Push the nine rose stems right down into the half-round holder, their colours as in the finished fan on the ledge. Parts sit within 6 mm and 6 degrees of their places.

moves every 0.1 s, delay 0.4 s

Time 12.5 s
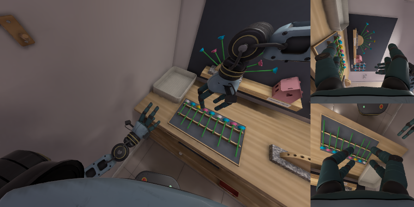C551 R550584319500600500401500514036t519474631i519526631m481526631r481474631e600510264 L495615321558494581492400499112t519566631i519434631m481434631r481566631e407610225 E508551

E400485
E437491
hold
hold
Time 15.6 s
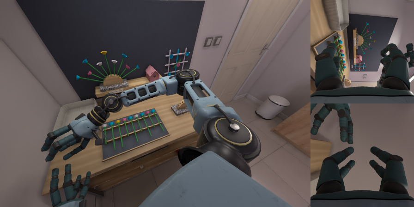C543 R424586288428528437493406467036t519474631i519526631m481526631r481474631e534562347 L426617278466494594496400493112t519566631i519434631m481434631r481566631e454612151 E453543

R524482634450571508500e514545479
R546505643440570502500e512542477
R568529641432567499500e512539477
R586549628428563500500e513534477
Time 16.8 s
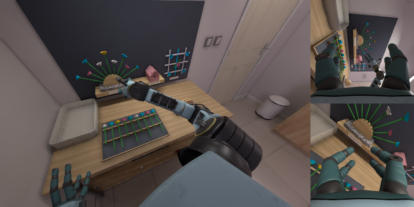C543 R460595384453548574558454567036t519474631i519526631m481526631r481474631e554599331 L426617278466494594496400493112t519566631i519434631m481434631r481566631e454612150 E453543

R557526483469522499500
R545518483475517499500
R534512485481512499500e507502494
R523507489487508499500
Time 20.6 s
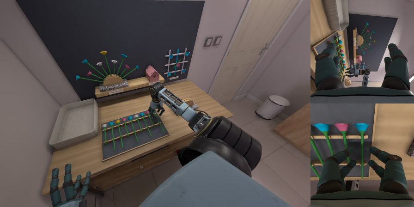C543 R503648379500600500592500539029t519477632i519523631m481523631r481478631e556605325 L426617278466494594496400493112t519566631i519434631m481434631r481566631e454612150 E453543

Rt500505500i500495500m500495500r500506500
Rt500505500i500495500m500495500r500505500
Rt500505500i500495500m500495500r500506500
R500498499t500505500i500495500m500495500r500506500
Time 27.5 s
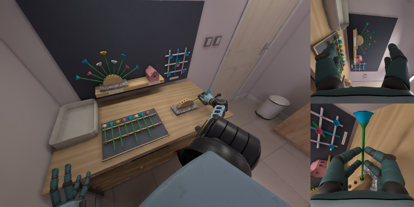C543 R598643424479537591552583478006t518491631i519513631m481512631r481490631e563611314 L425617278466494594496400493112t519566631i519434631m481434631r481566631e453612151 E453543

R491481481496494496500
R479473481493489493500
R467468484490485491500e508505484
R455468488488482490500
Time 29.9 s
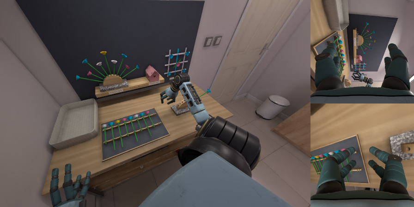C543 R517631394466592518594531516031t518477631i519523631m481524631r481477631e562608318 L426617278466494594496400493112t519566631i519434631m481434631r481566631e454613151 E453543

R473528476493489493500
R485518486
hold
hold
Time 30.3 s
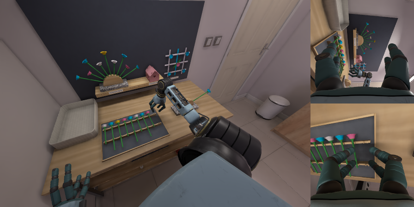C543 R500640381478598501593521531031t518477631i519523631m481524631r481477631e555609321 L426617278466494594496400493112t519566631i519434631m481434631r481566631e454613151 E453543

hold
hold
hold
hold
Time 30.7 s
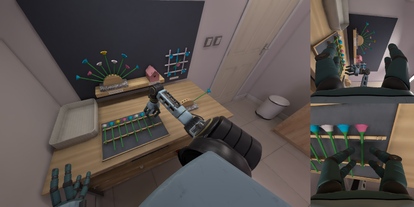C543 R494648375484599493591517538031t518477631i519523631m481524631r481477631e550610322 L426617278466494594496400493112t519566631i519434631m481434631r481566631e454612150 E453543

R500508498t500505500i500495500m500495500r500505500
R499517497
R498523497t500505500i500495500m500495500r500505500
R497523497t500505500i500495500m500495500r500505500
R498517498t500505500i500495500m500495500r500505500
R499511498t500505500i500495500m500495500r500505500
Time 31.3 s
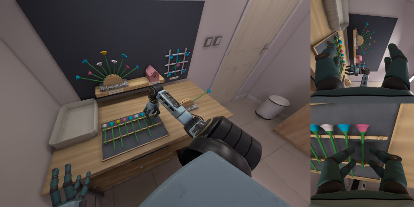C543 R493648375484599493591517538029t518477631i519523631m481523631r481477631e550610321 L426617278466494594496400493112t519566631i519434631m481434631r481566631e454612151 E453543

Rt500505500i500495500m500495500r500505500
Rt500505500i500495500m500495500r500505500
Rt500505500i500495500m500495500r500505500
R500498499t500505500i500495500m500495500r500505500
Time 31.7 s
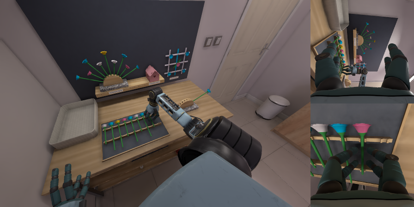C543 R492655375484598493591517538016t518484631i519517631m481517631r481484631e549611320 L426617278466494594496400493112t519566631i519434631m481434631r481566631e454612150 E453543

R500492499t500500499i500499500m500495500r500505500
R501483500t500503498i500496498m500496498r500504498
R508474505502502502500t500502499i500495498r500503498e509494505
R516467511504504504500i500496498
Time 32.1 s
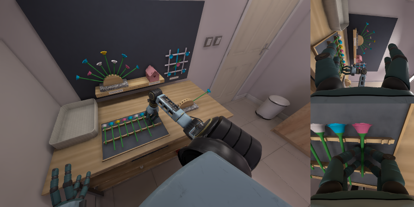C543 R492657374484599493591517538005t518490631i519511631m481511631r481489631e549612320 L426617278466494594496400493112t519566631i519434631m481434631r481566631e454612151 E453543

R529465519507508508500
R539465525510512511500m500497499
R546468529512515513500
R551470531513516514500
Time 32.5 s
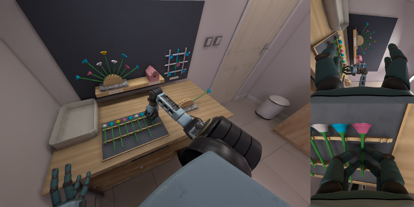C543 R493653375484598494591517538003t518491631i519510631m481510631r481491631e550611320 L426617278466494594496400493112t519566631i519434631m481434631r481566631e454612150 E453543

R554472532514517514500
R557475531515518513500
R560477530515519512500
R562478528515519512500
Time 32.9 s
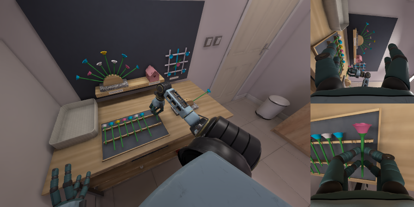C543 R502643382474596504592524530003t518491631i519510631m481510631r481490631e558610318 L426617278466494594496400493112t519566631i519434631m481434631r481566631e454612150 E453543

R563480526516519511500
R564482525516520511500
R565484523516520510500
R566485521516521510500
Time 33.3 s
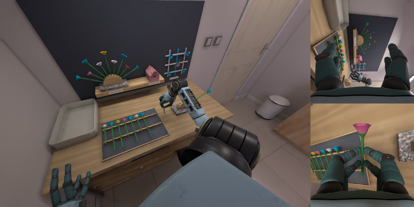C543 R518635392463590523592534518003t518491631i519510631m481510631r481491631e565611312 L426617278466494594496400493112t519566631i519434631m481434631r481566631e454612151 E453543

R566487519516520509500e502507481
R566489517517521509500e500507482
R566491515517520508500
R566493513518520508500
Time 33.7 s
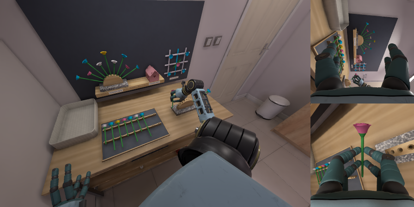C543 R537629401459579545590544506003t518491631i519510631m481510631r481491631e568613306 L426617278466494594496400493112t519566631i519434631m481434631r481566631e454613151 E453543

R566496512518520507500
R566498512518520507500
R565504513518520507500
R562509514518520506500
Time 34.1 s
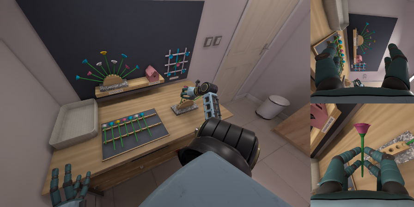C543 R557625407463566565585553496003t518491631i519510631m481510631r481491631e568615300 L426617278466494594496400493112t519566631i519434631m481434631r481566631e454613151 E453543

R553517519518519506500
R542523522517517505500
R526524522512513503500
R514520518
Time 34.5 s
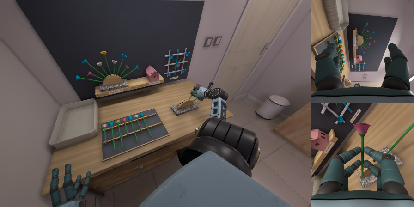C543 R577623412473550583579561490003t518491631i519510631m481510631r481491631e566617298 L426617278466494594496400493112t519566631i519434631m481434631r481566631e454612151 E453543

R504513511
hold
hold
hold
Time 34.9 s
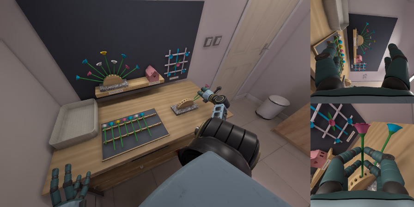C543 R592628418486533593573567488003t518491631i519510631m481510631r481491631e562618301 L426617278466494594496400493112t519566631i519434631m481434631r481566631e454612151 E453543

hold
hold
hold
hold
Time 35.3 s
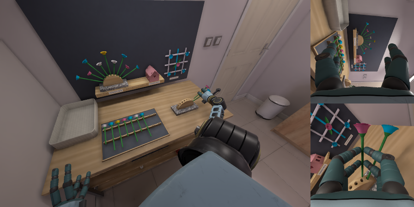C543 R594631421489531595572568486003t518491631i519510631m481510631r481491631e561617303 L426617278466494594496400493112t519566631i519434631m481434631r481566631e454612151 E453543

hold
R499498499
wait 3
R495503498501500500500
R490507496
R486510494
R485513493
R484515492
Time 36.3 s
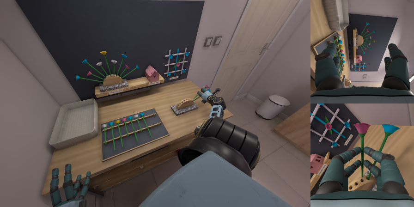C543 R593631422489531595572568486003t518491631i519510631m481510631r481491631e561617303 L426617278466494594496400493112t519566631i519434631m481434631r481566631e454613151 E453543

R483517492500500501500
R483517492499500502500
R484516492499500503500
R489511494499500503500
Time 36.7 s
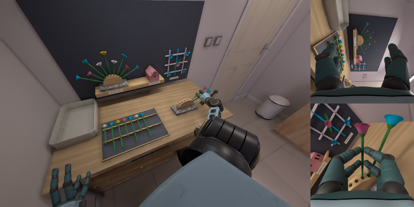C543 R590635420489530595572568487003t518491631i519510631m481510631r481491631e559619302 L426617278466494594496400493112t519566631i519434631m481434631r481566631e454612151 E453543

hold
hold
hold
hold
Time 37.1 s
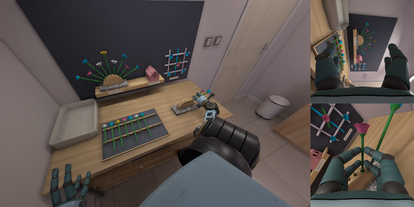C543 R585640418489531595571569486003t518491631i519510631m481510631r481491631e555621299 L426617278466494594496400493112t519566631i519434631m481434631r481566631e454613151 E453543

hold
R500499499i500499500m500498500r500501500
R500498500t499500500i500501500m500501500r500499500
R501498500t500498500i500502500m500502500r500498500
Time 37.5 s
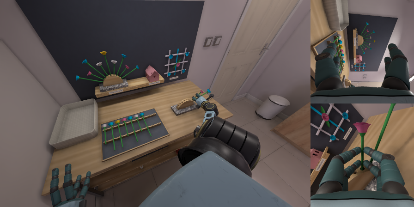C543 R584641418488531595570570486003t518491631i519510631m481510631r481491631e554621298 L426617278466494594496400493112t519566631i519434631m481434631r481566631e453613151 E453543

Rt500495500i500504500m500504500r500496500
Rt500488500i500510500m500510500r500490500
R500498498t500487500i500511500m500512500r500488500
R500497495i500509500
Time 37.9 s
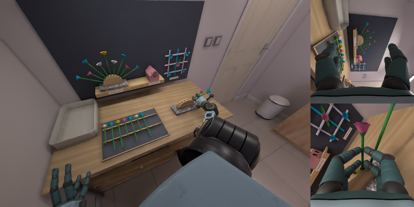C543 R584641418488531594570570486004t518491631i519511631m481511631r481490631e554621298 L426617278466494594496400493112t519566631i519434631m481434631r481566631e454613151 E453543

R498494490
R491486482497496499500
R480477476493491498500
R464469475490485497500r500499500
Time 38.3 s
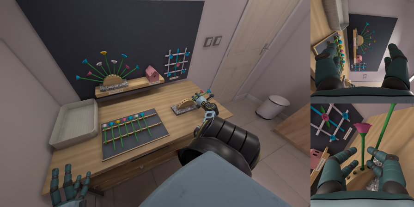C543 R584641418488531594570570486025t518479631i519520631m481520631r481481631e555621298 L426617278466494594496400493112t519566631i519434631m481434631r481566631e454613151 E453543

R450465477487481496500
R438467481486478494500
R432470484485477493500e516495502
R428476485485477492500e516493508
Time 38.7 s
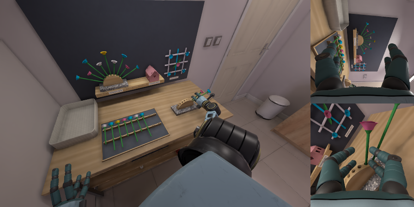C543 R581637413484534593571569487031t518476631i519523631m481524631r481477631e555622295 L426617278466494594496400493112t519566631i519434631m481434631r481566631e454613151 E453543

R426481485485477491500
R425486484485477490500
R425491482485477489500
R426496479485478489500
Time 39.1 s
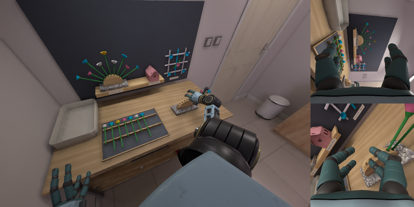C543 R563627407468548582578563493031t518476631i519523631m481524631r481476631e558622292 L426617278466494594496400493112t519566631i519434631m481434631r481566631e454613151 E453543

R427500477485479488500
R429504474485479487500
R431508472484479486500
R433512470484480486500
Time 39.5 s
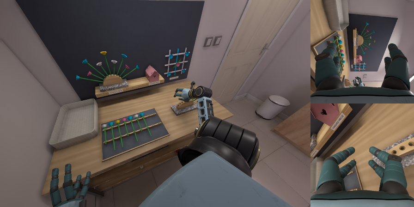C543 R541624402458563565584554503031t518476631i519523631m481524631r481476631e561620296 L426617278466494594496400493112t519566631i519434631m481434631r481566631e454613151 E453543

R436515469484481485500e492489530
R438519468484482485500
R441522467484482484500
R445526466484483484500
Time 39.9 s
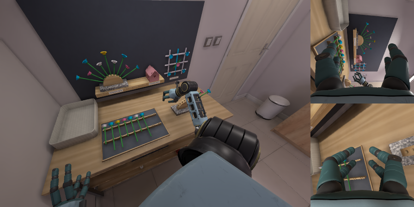C543 R519626395456578544589543513031t518476631i519523631m481524631r481476631e561617303 L426617278466494594496400493112t519566631i519434631m481434631r481566631e454613151 E453543

R448529465483483484500
R452534465483484484500
R456536467483485484500
R467532474486488486500
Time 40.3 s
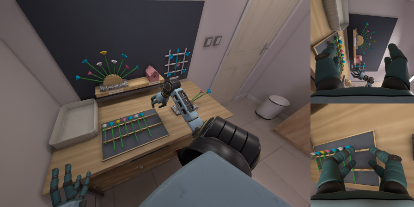C543 R501632385463590523592532524031t518476631i519523631m481524631r481476631e558614312 L426617278466494594496400493112t519566631i519434631m481434631r481566631e454613151 E453543

R478525482490491490500
R489515489
hold
hold
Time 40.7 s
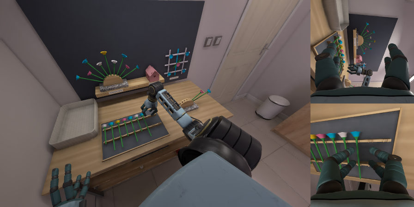C543 R487643374477597501592521534031t518476631i519523631m481524631r481476631e548613318 L426617278466494594496400493112t519566631i519434631m481434631r481566631e454613151 E453543

hold
hold
hold
hold
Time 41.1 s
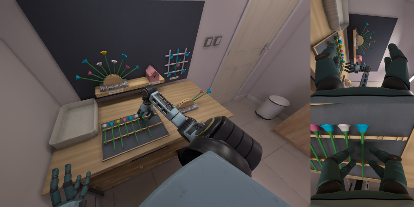C543 R483648371484599493591517539031t518476631i519523631m481524631r481476631e543612320 L426617278466494594496400493112t519566631i519434631m481434631r481566631e454612150 E453543

hold
hold
R501500499
hold
hold
R501500500
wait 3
R502508493t500505500i500495500m500495500r500505500
R503517487
R502523485t500505500i500495500m500495500
R501523488t500505500i500495500m500495500r500505500
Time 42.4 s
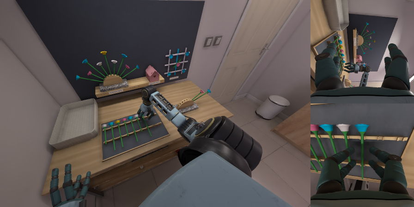C543 R483648371484598493591517539031t518476631i519523631m481524631r481476631e543612320 L426617278466494594496400493112t519566631i519434631m481434631r481566631e454612150 E453543

R500517492t500505500i500495500m500495500r500505500
R500511495t500505500i500495500m500495500r500505500
Rt500505500i500495500m500495500r500505500
Rt500505500i500495500m500495500r500505500
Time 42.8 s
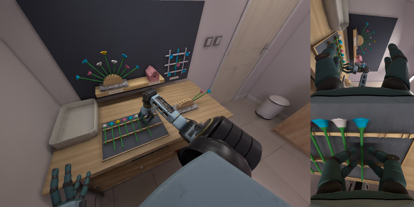C543 R483653368484599494591517539021t518481631i519519631m481519631r481481631e544614318 L426617278466494594496400493112t519566631i519434631m481434631r481566631e454612151 E453543

Rt500505500i500495500m500495500r500505500
R500498499t500505500i500495500m500495500r500505500
R500492500t500501500i500499500m500495500r500505500
R502484501t500502499i500496499m500497499r500502499
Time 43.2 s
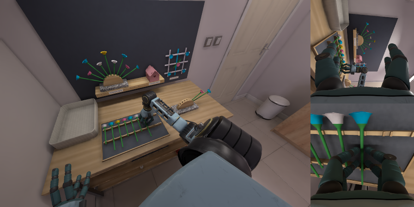C543 R483657367484598493591517539009t518488631i519513631m481513631r481487631e545615316 L426617278466494594496400493112t519566631i519434631m481434631r481566631e454612151 E453543

R510477508502500502500t500503499i500495498m500496498r500503499
R521472515505500505500
R535473524510501510500r500503498
R545475531513502514500
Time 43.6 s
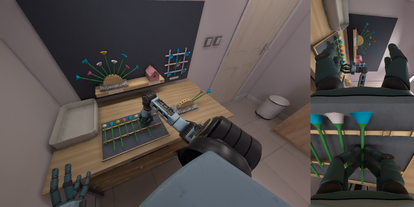C543 R483656367484598493591517539004t518490632i519511632m481510632r481490632e545615316 L426617278466494594496400493112t519566631i519434631m481434631r481566631e454612151 E453543

R551479534516503517500
R555481536516504517500e541499479
R557482535517505517500
R559483534517506517500
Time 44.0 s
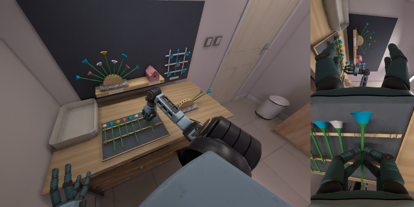C543 R490648372478598499590520539003t518491632i519510632m481510631r481490631e549614317 L426617278466494594496400493112t519566631i519434631m481434631r481566631e454612150 E453543

R561483533518507517500
R564483532518508517500
R567483531519510517500
R570483530519511517500
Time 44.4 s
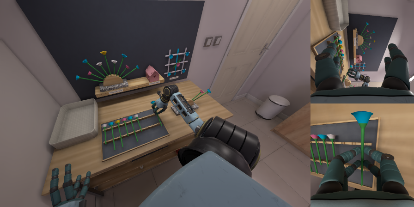C543 R505642383461591515586531540003t518491632i519510632m481510631r481490631e561614311 L426617278466494594496400493112t519566631i519434631m481434631r481566631e454612151 E453543

R571483528519512517500
R571483525519513517500
R571482522519514516500
R571482520519515515500
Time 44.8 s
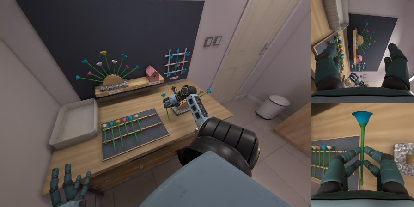C543 R523637394447577535583539539003t518491632i519510632m481509631r481490631e567615303 L426617278466494594496400493112t519566631i519434631m481434631r481566631e454612151 E453543

R570481517519516514500
R569481515519516513500
R568480512519516513500
R567480511520517512500
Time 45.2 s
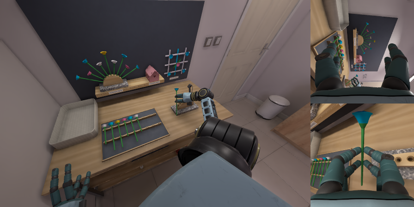C543 R545631402440558555580547537003t518491632i519510632m481509631r481490630e568616298 L426617278466494594496400493112t519566631i519434631m481434631r481566631e454612151 E453543

R565479509520517511500
R563478510520518510500
R557477516520518509500
R548479523519517508500
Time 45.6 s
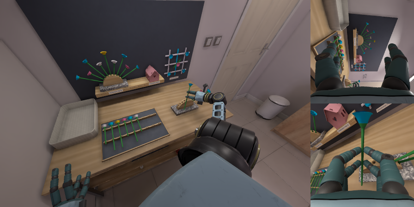C543 R566625408444537574579551534003t518491632i519510632m481509631r481490630e567617297 L426617278466494594496400493112t519566631i519434631m481434631r481566631e454613151 E453543

R530485527515513506500
R514491527510509504500
R502495519
hold
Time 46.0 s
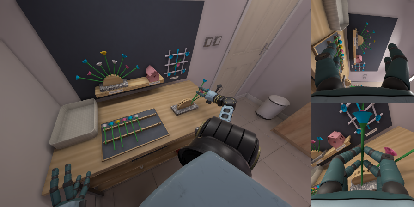C543 R586618412456515589579552531002t518491632i519510632m481509631r481490630e566616300 L426617278466494594496400493112t519566631i519434631m481434631r481566631e454613151 E453543

R497499504
R498499501
hold
hold
